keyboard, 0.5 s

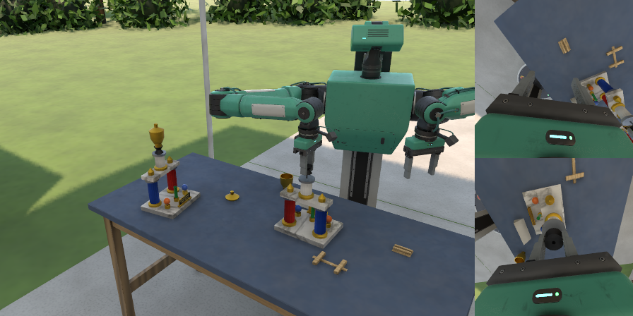R 217 610 1230, 0 100 0, -62 0 -79, 33. L 564 597 1159, 0 100 0, -97 0 -24, 78. Base. Camera 869, -1 42 91, 100 3 0

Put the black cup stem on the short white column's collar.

R> d1 x10
